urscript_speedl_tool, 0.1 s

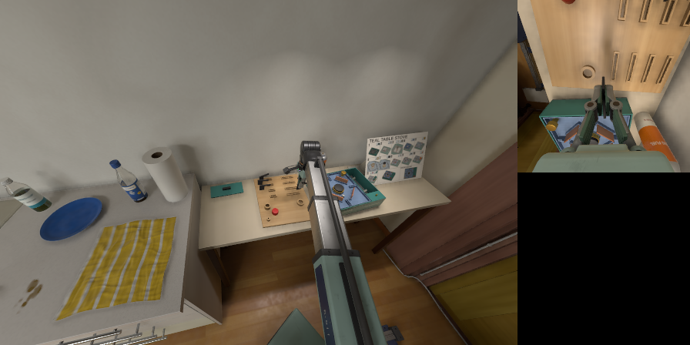R 216 669 595, -1 100 0, -28 0 96, 4. Base. Camera 789, 0 70 72, 100 0 0

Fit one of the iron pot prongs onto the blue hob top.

speedl(in_tool([-0.205, -0.082, -0.028, 0.00, 0.00, 0.00]), a=5)
rq_move(255)
set_base([0.000, 0.000, 0.00])
